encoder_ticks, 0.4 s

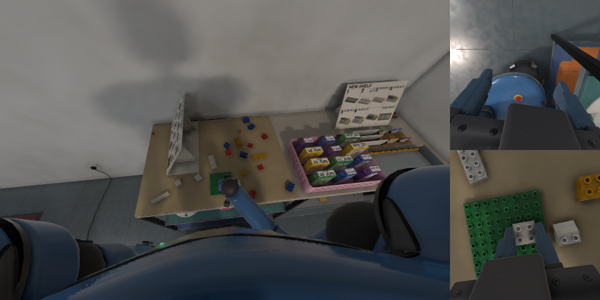R joints -37 -13 111 -17 -76 38, 405 -53 880, 47 -1 -88, -1 -100 0, 30. L joints 80 0 47 0 -47 0, 121 452 601, 0 0 -100, 98 -18 0, 94. Torso joints 768. Base. Camera 100 -8 1681, 54 -6 -84, -11 -99 0
1632,1901,3308,1855,1187,2481,30,2961,2045,2580,2048,1518,2044,94,768,0,0,2048

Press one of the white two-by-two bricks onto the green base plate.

1632,1902,3307,1855,1188,2481,44,2961,2045,2580,2048,1518,2044,94,768,0,0,2048
